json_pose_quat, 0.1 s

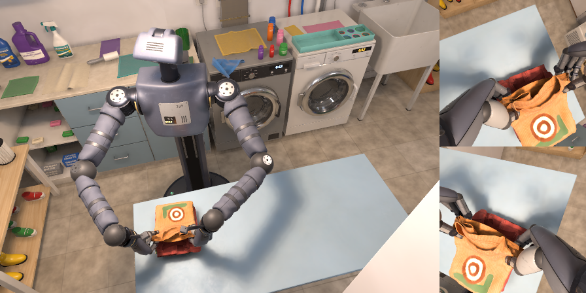R 538 -95 117, -75 34 -56, 63 14 -76, 2, tips 16 38 124, 20 56 126, 5 54 125, -13 47 122, -28 49 109. L 525 37 118, -67 -49 -56, -65 1 76, 2, tips 15 -39 123, 23 -56 125, 3 -56 126, -12 -50 122, -28 -88 110. Base. Camera 1072 203 1237, -66 -2 -75, 4 100 -6
{"right": {"position": [0.538, -0.095, 0.117], "rotation": [0.437, -0.634, -0.615, 0.171], "gripper": 0.002, "thumb": [0.016, 0.038, 0.124], "index": [0.020, 0.056, 0.126], "middle": [0.005, 0.054, 0.125], "ring": [-0.013, 0.047, 0.122], "little": [-0.028, 0.049, 0.109]}, "left": {"position": [0.525, 0.037, 0.118], "rotation": [0.451, 0.693, -0.548, -0.126], "gripper": 0.002, "thumb": [0.015, -0.039, 0.123], "index": [0.023, -0.056, 0.125], "middle": [0.003, -0.056, 0.126], "ring": [-0.012, -0.050, 0.122], "little": [-0.028, -0.088, 0.110]}, "base": [0.000, 0.000, 0.000]}

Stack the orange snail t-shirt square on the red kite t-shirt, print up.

{"right": {"position": [0.541, -0.095, 0.111], "rotation": [0.447, -0.631, -0.605, 0.186], "gripper": 0.000, "thumb": [0.019, 0.066, 0.110], "index": [0.020, 0.037, 0.118], "middle": [0.005, 0.046, 0.121], "ring": [-0.013, 0.048, 0.122]}, "left": {"position": [0.529, 0.037, 0.112], "rotation": [0.464, 0.689, -0.539, -0.139], "gripper": 0.000, "thumb": [0.018, -0.065, 0.111], "index": [0.020, -0.039, 0.118], "middle": [0.004, -0.046, 0.121], "little": [-0.028, -0.089, 0.110]}}
